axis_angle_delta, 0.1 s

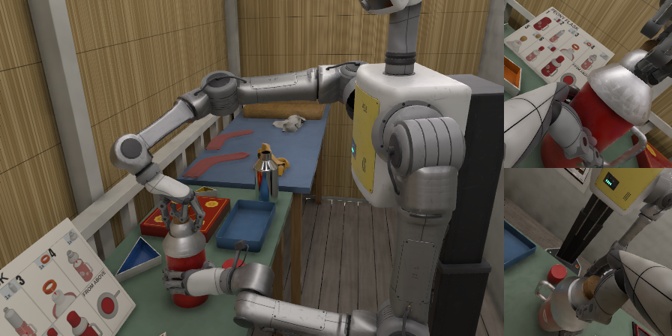R 580 10 229, 0 1 -100, -99 17 0, 54, tips 13 16 134, 25 85 135, 5 86 136, -11 45 61. L 580 11 91, 45 -84 -30, -88 -47 0, 98, tips 9 5 133, 26 -110 133, 7 -109 136, -10 -109 132. Base. Camera 366 926 773, 3 -92 -39, -100 -1 -4

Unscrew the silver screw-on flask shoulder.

right position: -0.1 0.2 0.1; rotation: -0.02 0.00 1.00 26.0; gripper: 3.9; thumb: 0.2 3.6 -1.0; index: -0.1 -1.9 -0.4; middle: 0.0 -2.0 -0.5; ring: 0.0 0.1 -0.1
left position: 0.0 0.0 0.0; rotation: 0.01 0.16 -0.99 1.0; gripper: 8.3; thumb: -1.2 -2.9 0.0; index: 0.1 0.8 0.2; middle: -0.1 1.5 0.1; ring: 0.0 0.8 0.1
base: 0.0 0.0 0.0
